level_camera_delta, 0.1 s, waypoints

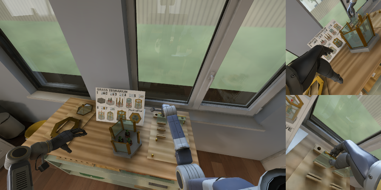R 162 665 533, 1 99 12, 16 -12 98, 7, tips 15 34 125, 24 57 126, 6 56 126, -10 40 66, -21 39 59. L -389 628 294, 19 94 28, -54 34 -77, 96, tips 15 12 123, 21 -106 124, 4 -106 125, -13 -107 122, -28 -104 102. Base. Camera 802, 0 65 76, 100 0 0

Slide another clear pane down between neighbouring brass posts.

R500508500501500499493t500505500i499494500m500495500r500500500l500500499 L500500500500500501500 B500500500
